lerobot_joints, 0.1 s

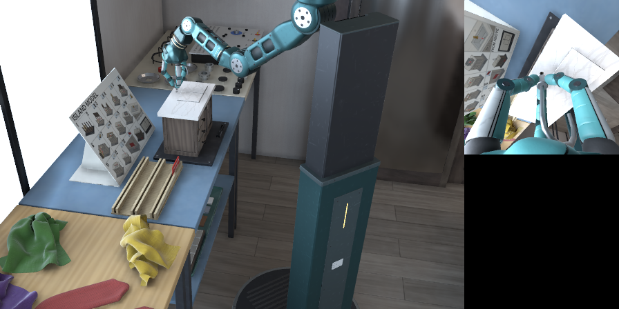R joints -18 42 70 21 -78 152, 610 211 235, -2 1 -100, -66 -75 0, 13, tips 0 -13 152, 13 8 151, -13 8 152. Torso joints 833. Base. Camera -1117 995 1120, 72 -43 -54, -51 -86 1
{"j1.pos": -17.6, "j2.pos": 42.4, "j3.pos": 69.7, "j4.pos": 20.5, "j5.pos": -77.7, "j6.pos": 151.6, "grip.pos": 9, "thumb_x.pos": 0.0, "thumb_y.pos": -13.4, "thumb_z.pos": 151.9, "index_x.pos": 13.0, "index_y.pos": 7.5, "index_z.pos": 151.2, "middle_x.pos": -13.3, "middle_y.pos": 7.7, "middle_z.pos": 152.1, "t1.pos": 833.3, "forward.pos": 0.0, "left.pos": 0.0, "turn_left.pos": 0.0}

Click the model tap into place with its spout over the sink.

{"j1.pos": -17.4, "j2.pos": 42.1, "j3.pos": 68.6, "j4.pos": 21.2, "j5.pos": -76.3, "j6.pos": 151.1, "grip.pos": 16, "thumb_x.pos": -2.0, "thumb_y.pos": 14.6, "thumb_z.pos": 133.9, "index_x.pos": -19.0, "index_y.pos": -7.5, "index_z.pos": 126.2, "middle_x.pos": 21.7, "middle_y.pos": -15.3, "middle_z.pos": 121.9, "t1.pos": 833.3, "forward.pos": 0.0, "left.pos": 0.0, "turn_left.pos": 0.0}
